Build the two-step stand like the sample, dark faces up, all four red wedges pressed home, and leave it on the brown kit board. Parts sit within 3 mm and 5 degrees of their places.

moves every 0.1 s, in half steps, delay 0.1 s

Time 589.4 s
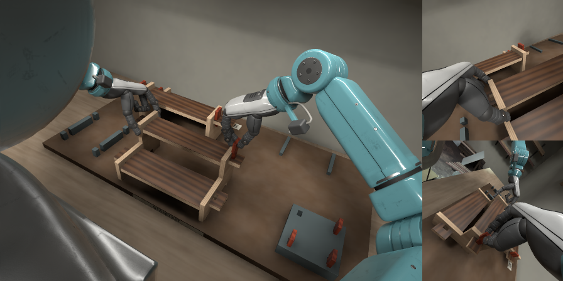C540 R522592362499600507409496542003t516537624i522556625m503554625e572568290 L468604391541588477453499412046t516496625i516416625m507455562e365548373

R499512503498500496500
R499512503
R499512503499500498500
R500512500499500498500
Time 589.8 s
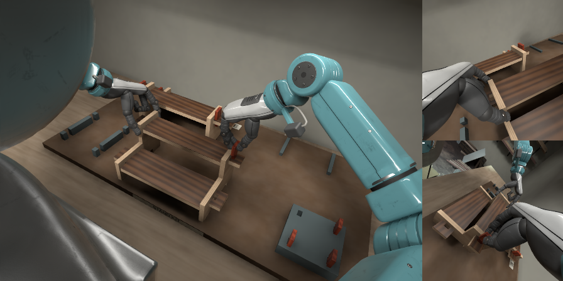C540 R522594362501600506409499542003t516537624i522556625m504554625e572568291 L468604391541588477453499412046t516496625i516416625m507455562e365548373

R500510500
R501508502
hold
hold
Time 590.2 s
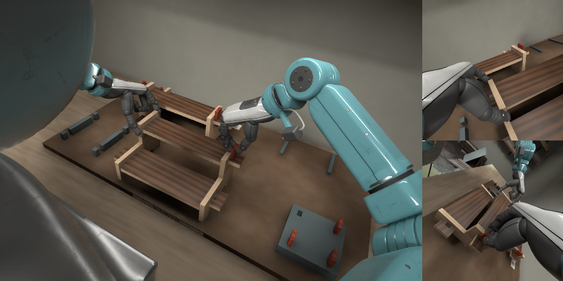C540 R522596362502600506409499542003t516537624i522556625m504554625e572569290 L468604391541588477453499412046t516496625i516416625m507455562e365548373

R501502502
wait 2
Rt499507497i499495498m501496498
Rt500499500i500499500m500499500
Ri500501500m500501500
Rt500499500i500502500m500502500
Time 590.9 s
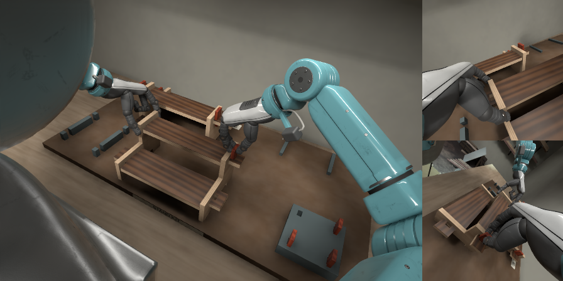C540 R522596362502600506409499542005t516535624i522556625m504555625e572569290 L468604391541588477453499412046t516496625i516416625m507455562e365548373

Rt500499500i500503500m500503500
Rt500498500i500503500m500503500
Rt500492500i500508500m500510500
Rt499489500i500511500m500513500
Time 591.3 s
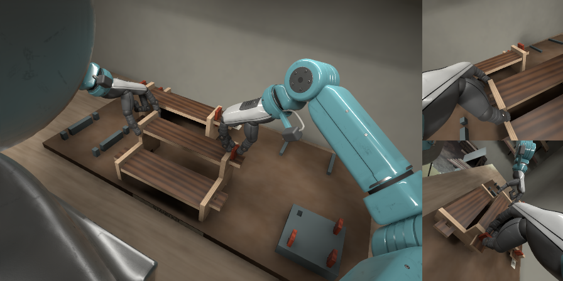C540 R522596362502600506409499542010t516534624i522560625m504558625e572569290 L468604391541588477453499412046t516496625i516416625m507455562e365548373

hold
hold
hold
hold
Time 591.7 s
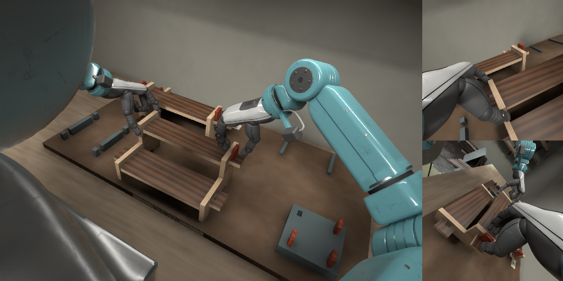C540 R522596362502600506409499542031t515524624i522570625m504570625e572569290 L468604391541588477453499412046t516496625i516416625m507455562e365548373

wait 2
R498498501
R498494501
R508488498
R523484492
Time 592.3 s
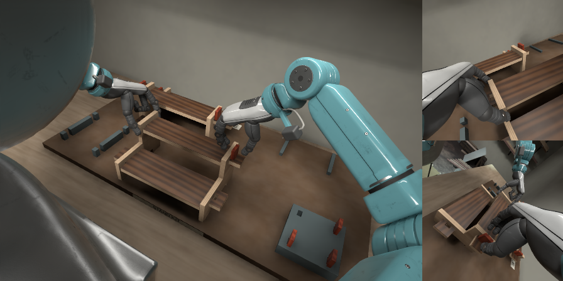C540 R523594362502600506409499542032t515523624i522570625m504570625e572568290 L468604391541588477453499412046t516496625i516416625m507455562e365548373

R540488477
R558494463497500499500
R569508444497502499500
R573526425496504502500e537506408
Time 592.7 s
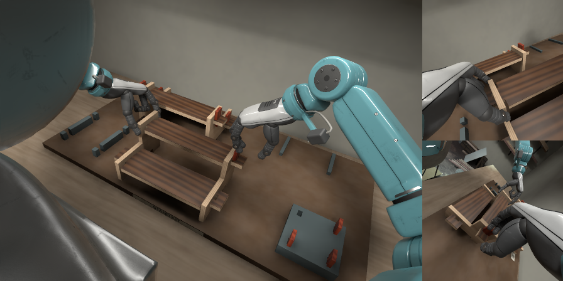C540 R534593354503600505410500543032t515523624i522570625m504570625e577568281 L468604391541588477453499412046t516496625i516416625m507455562e365548373

R569542409496504502500e534508392 Lt499470497
R560554400494506501500e526510383
R548558403494508501500e516504390
R541552416494506501500
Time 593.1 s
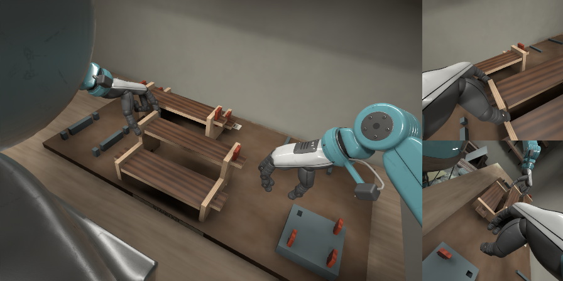C540 R547604333502600502412501547032t515523624i522570625m504570625e583570256 L468604391541588477453499412046t516496625i516416625m507455562e365548373

R529540434495504502500
R521528455
R511516475498502501500
R505506491
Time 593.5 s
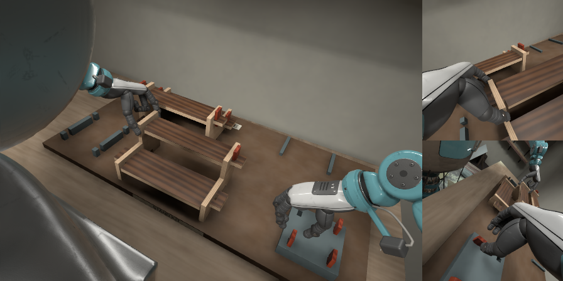C540 R552610322501600500413501549032t515523624i522570625m504570625e583569243 L468604391541588477453499412046t516496625i516416625m507455562e365548373

hold
hold
hold
R501512502t500503500i500498500m500497500
R501522502t500505500i500495500m500495500
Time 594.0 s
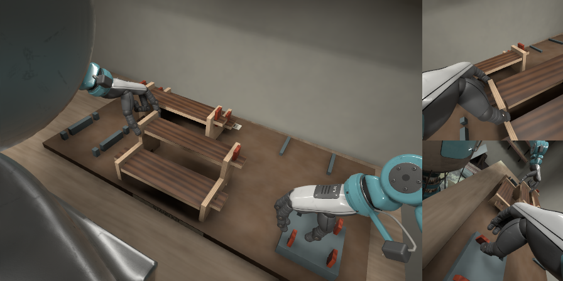C540 R552611322501600500413501549032t515523624i522570625m504570625e583569243 L468604391541588477453499412046t516496625i516416625m507455562e365548373

R500526504498498501500t500505500m500495500
R499522503t500505500i500495500m500494500
R501514502t500504500i500495500m500494500
Rt500504500i500495500m500494500
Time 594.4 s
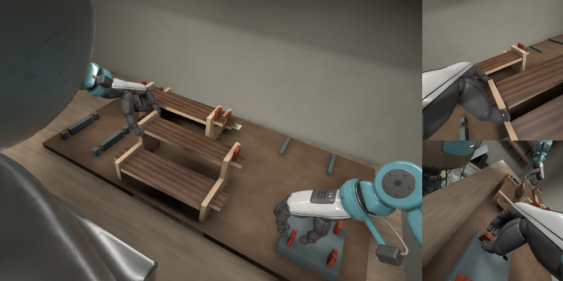C540 R552616322500600499412501548020t515529624i522564625m504564626e582570244 L468604391541588477453499412046t516496625i516416625m507455562e365548373

Rt500504500i500495500m500494500
Rt500504500i500495500m500494500
Rt500504500i500495500m500494500
Rt500504500i500495500m500494500
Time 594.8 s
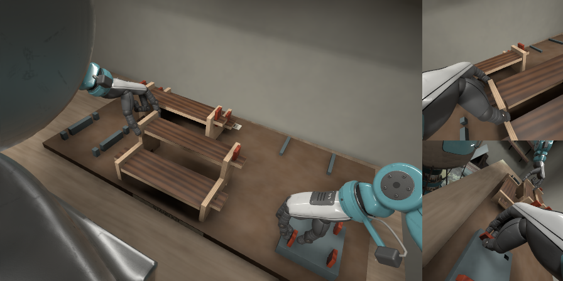C540 R552616322500600499412501548009t515534624i522558625m504557626e582570244 L468604391541588477453499412046t516496625i516416625m507455562e365548373

Rt500505500i500495500m500499499
R500502500t500501499i499499499m500497498
Rt500507498i499496498m501496498
Rt501513495i499492496m501493497
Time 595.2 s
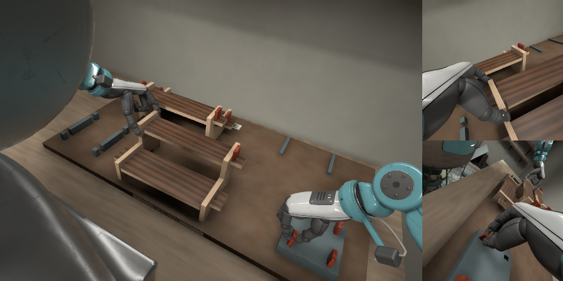C540 R552616322500600499412501548005t515535625i521556626m504555626e582570244 L468604391541588477453499412046t516496625i516416625m507455562e365548373

Rt502516494i499490496m501493497
Rm500493497
Rt501515495
hold
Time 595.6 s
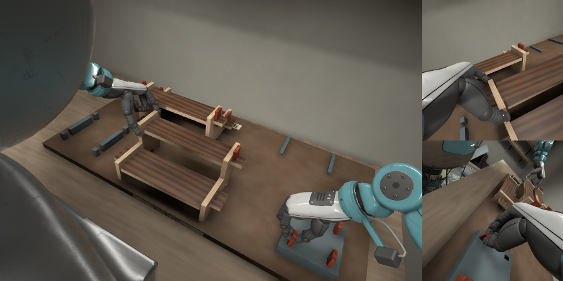C540 R552616322500600499412501548003t515537624i521555625m504555626e582570244 L468604391541588477453499412046t516496625i516416625m507455562e365548373

hold
R501494502
R501484502
R495472504
R488460508
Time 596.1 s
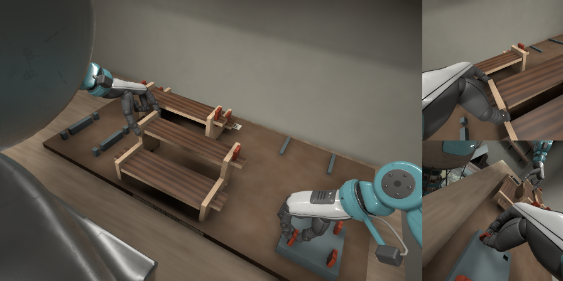C540 R552614322501600499413501548003t515537624i521555625m504555626e583570244 L468604391541588477453499412046t516496625i516416625m507455562e365548373

R471446518
R452438531
R428444544
R409454555502498504500e495496586
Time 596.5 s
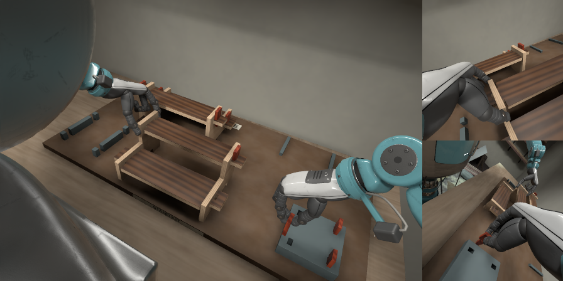C540 R544602327501600499413501548003t515537624i521555625m504554626e583569254 L468604391541588477453499412046t516496625i516416625m507455562e365548373

R398474560
R398492560502498505500
R411506551504498505500
R432512540503498503500
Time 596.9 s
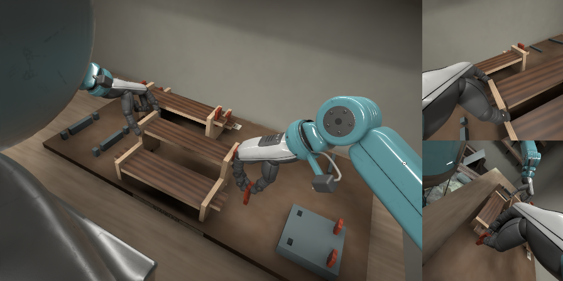C540 R522597339498600500412498547003t515537624i521555625m504554626e579571273 L468604391541588477453499412046t516496625i516416625m507455562e365548373

R457514526502498504500
R478514514
hold
hold
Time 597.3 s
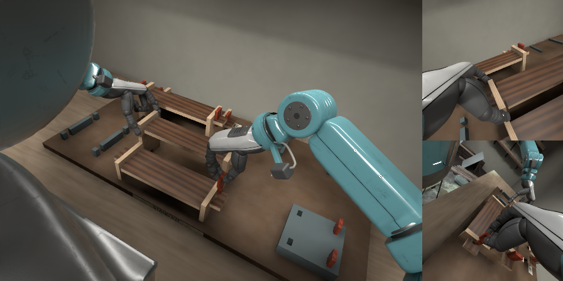C540 R514600344497600501411496546003t515537624i521555625m504554626e577573279 L468604391541588477453499412046t516496625i516416625m507455562e365548373

hold
hold
R497504493502498499500
R490508483501494497500
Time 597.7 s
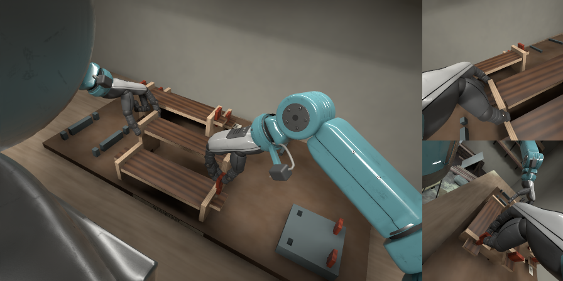C540 R514600343497600502411496546003t515537624i521555625m504554626e577573278 L468604391541588477453499412046t516496625i516416625m507455562e365548373

R486514474498492496500
R484520470498492496500
R487528475500494496500
R492534486498496496500
